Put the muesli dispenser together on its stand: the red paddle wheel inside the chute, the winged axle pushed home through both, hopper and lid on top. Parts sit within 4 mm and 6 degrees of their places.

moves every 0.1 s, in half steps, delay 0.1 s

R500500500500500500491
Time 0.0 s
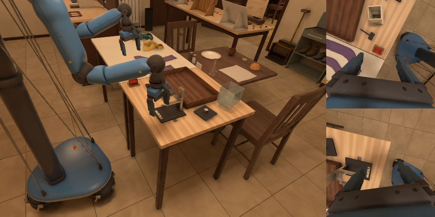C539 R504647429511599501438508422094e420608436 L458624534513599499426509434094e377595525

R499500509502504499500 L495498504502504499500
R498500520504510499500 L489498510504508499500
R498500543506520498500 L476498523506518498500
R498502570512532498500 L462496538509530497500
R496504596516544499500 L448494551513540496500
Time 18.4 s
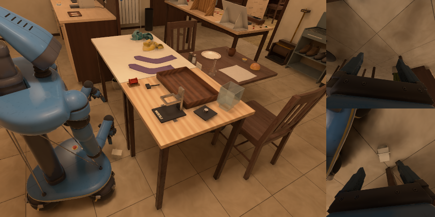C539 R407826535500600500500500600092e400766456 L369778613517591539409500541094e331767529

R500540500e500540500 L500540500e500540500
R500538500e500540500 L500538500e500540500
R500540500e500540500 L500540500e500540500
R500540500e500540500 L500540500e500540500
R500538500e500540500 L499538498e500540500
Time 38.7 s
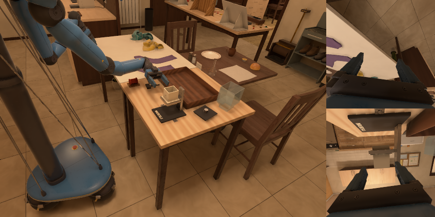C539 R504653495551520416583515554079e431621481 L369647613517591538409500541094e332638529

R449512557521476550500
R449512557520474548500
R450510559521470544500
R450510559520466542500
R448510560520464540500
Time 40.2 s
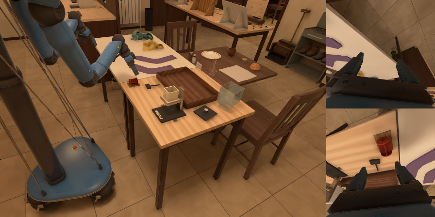C539 R461663545539591512461505592079e410633468 L369647613517591539409500541094e332638529

R488540515507488502500
R497530503
R500516500502500499500
hold
hold
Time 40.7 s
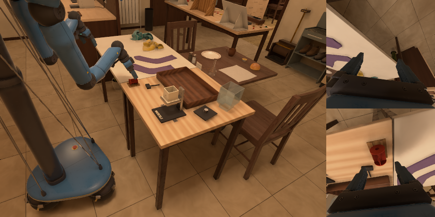C539 R458671548538591519454500589079e408634464 L369647613517591539409500541094e332638529

hold
hold
R500508500500500500460
R499516498500500500460
R499526498500500500460
R499532498
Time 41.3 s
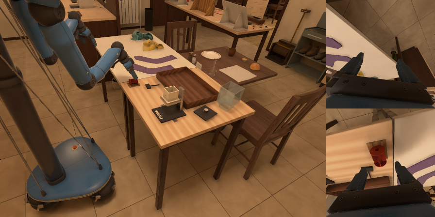C539 R458672548538591520454500589079e408634463 L369647613517591539409500541094e332638529

R499528498500498500462
R500518500
R500508500500500500500
hold
hold
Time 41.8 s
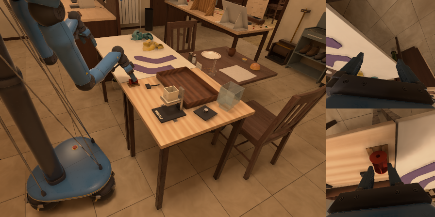C539 R458679548537591520454500589039e408635462 L369647613517591539409500541094e332638529

hold
hold
hold
R500500500500500500472
hold
hold
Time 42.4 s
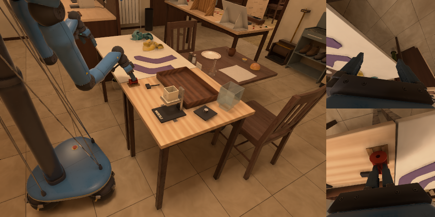C539 R458679548537591520454500589007e408635462 L369647613517591539409500541094e332638529

hold
R500492500
R500482500
R506468494
R516454480
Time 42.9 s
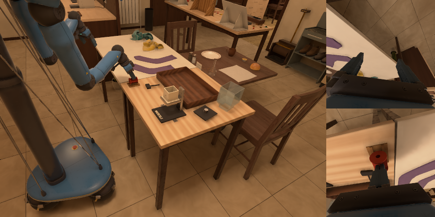C539 R458676548537591520453500589001e408635462 L369647613517591539409500541094e332638529

R533448459
R552448436
R566448421
R570450413
R572450413
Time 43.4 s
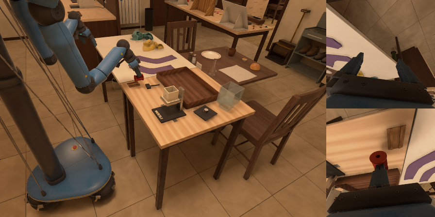C539 R472662532537591520453500588001e410636457 L369647613517591539409500541094e332638529

R574450412
R573452410
R573452410
R574450412
R574450412498498501500
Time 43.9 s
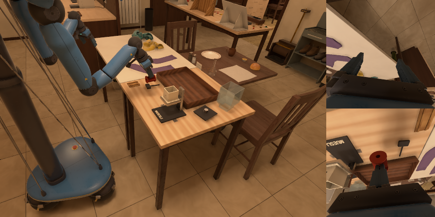C539 R492648507537591520453499588001e415636453 L369647613517591538409500541094e332638529

R572452413
R574450412499500498500
R571452415
R564458420
R554470434
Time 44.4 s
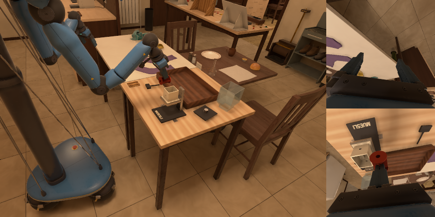C539 R512635484537591520452500588001e430632451 L369647613517591539409500541094e332638529

R540486451
R526502470
R511516488
R501516497
hold
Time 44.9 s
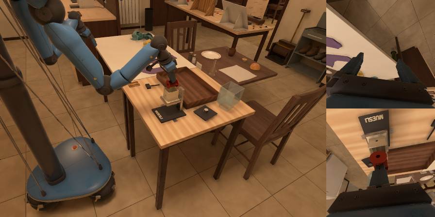C539 R520634474537591520452500588001e437629448 L369647613517591539409500541094e332638529

hold
hold
R497506499
R497510499
R498512501
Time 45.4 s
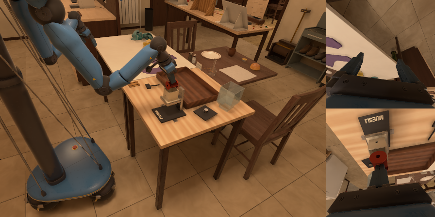C539 R520636474537591520452500588001e436630447 L369647613517591539409500541094e332638529

R500514500
R500520500
R499526498
R500534500
R500540500
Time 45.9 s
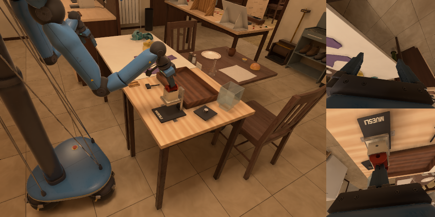C539 R520642474537591520453500588001e433631447 L369647613517591539409500541094e332638529

R498538501
R497532499
R500524500
R500516500
R500508500
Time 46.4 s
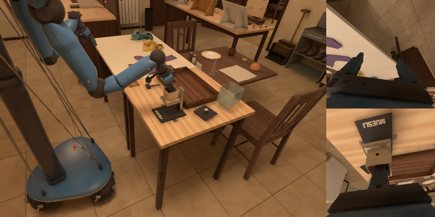C539 R520651474537591520453500588001e429633446 L369647613517591539409500541094e332638529

hold
hold
R500500500500500500510
hold
hold
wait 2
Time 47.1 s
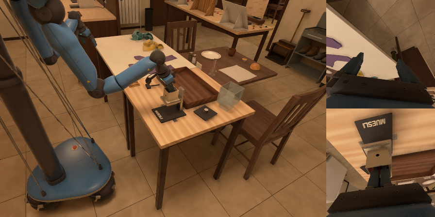C539 R520651474537591520452500588011e428633446 L369647613517591539409500541094e332638529

hold
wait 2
R499490498
R499478498
R500464500
R500454500
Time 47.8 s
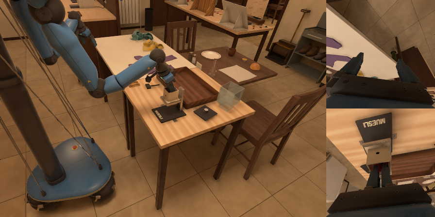C539 R520648474537591520453500588011e429633446 L369647613517591539409500541094e332638529

R500460500
R500472500
R500486500
hold
hold
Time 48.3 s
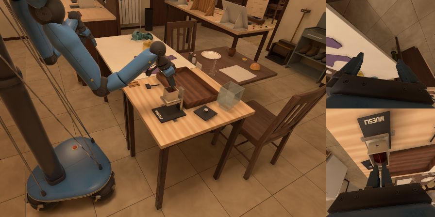C539 R520640474537591520452500588011e433631447 L369647613517591539409500541094e332638529

hold
R495498510500502500540
R488498521500502500540
R477496539500502500540
R469494559500504500540
R460494577500504500540
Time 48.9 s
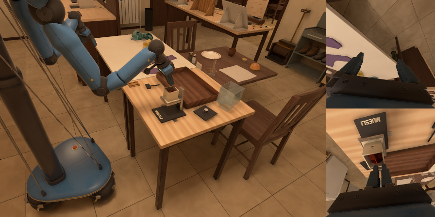C539 R517640479538591519454500589011e432631448 L369647613517591539409500541094e332638529

R450498590501504502540
R446504598501506502536
R447512600500506500500
R448524597500506500500
R450532595500506500500
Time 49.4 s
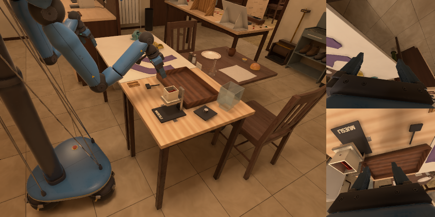C539 R504641504538591517459501591068e426632457 L369647613517591539409500541094e332638529

R451544592502506499500
R452552590502504499500
R454562583501504502500
R458568577503504501500
R465578566502504499500
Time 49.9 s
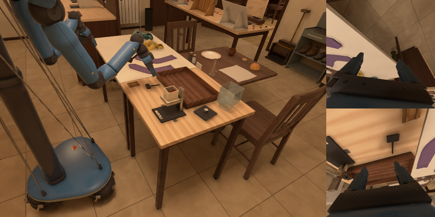C539 R490654529539591514464501593074e420632464 L369647613517591539409500541094e332638529

R472586554
R481582532
R492570513
R499550503
R500530500
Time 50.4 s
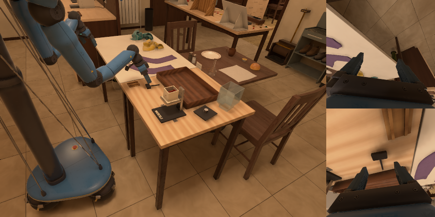C539 R483676541540591514466501594074e417632466 L369647613517591539409500541094e332638529

R499512498
R499502498500502500500
hold
hold
R500506500
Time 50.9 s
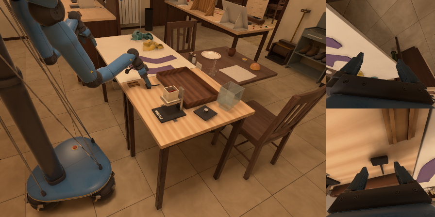C539 R483680541540591514466500594074e416632466 L369647613517591539409500541094e332638529

R502514499
R502524499500498500500
R500530500
R499528498
R500518500
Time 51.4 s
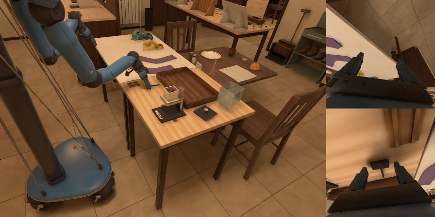C539 R483685541540591514466500594074e416632466 L369647613517591539409500541094e332638529

R500508500
hold
hold
R499500498501500502460
R500500500501500502460
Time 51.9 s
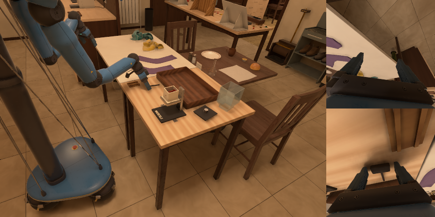C539 R483687541539591514466500594074e416632466 L369647613517591539409500541094e332638529

R500498500502500499460
hold
R500500500500500500460
R500500500500500500460
R500498500500500500490
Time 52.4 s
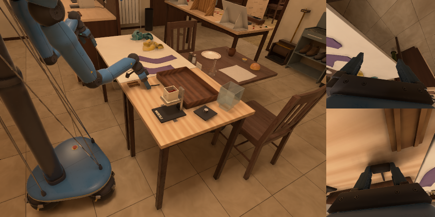C539 R483687541539591515466499594053e416632465 L369647613517591539409500541094e332638529

R499490498500500500490
R499478498500500500490
R500466487
R498460469498498501500
R497460442
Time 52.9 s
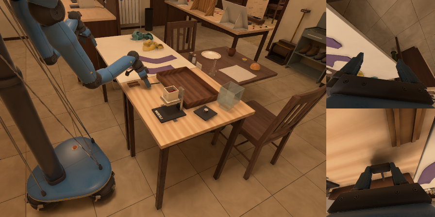C539 R483682539539591515465499594053e416633464 L369647613517591538409500541094e332638529

R497462417500496500500
R497466398500496500500
R497470389500496500500
R496470387500494500500
R497470389497494499500
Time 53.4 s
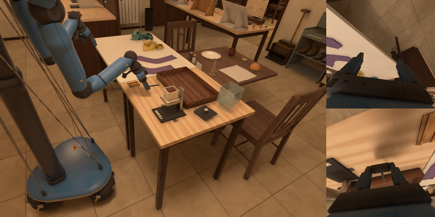C539 R483672513538591517461499592053e408637449 L369647613517591539409500541094e332638529

R497472389497496499500
R497472389500496500500
R496470387500496500500
R496470387498496501500
R496470387498496501500
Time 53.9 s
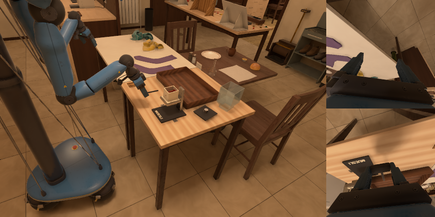C539 R482663483537591519457499590053e395638436 L369647613517591539409500541094e332638529

R499472391497496499500
R508474404497496499500
R517478425498496501500
R532484456
R541490484
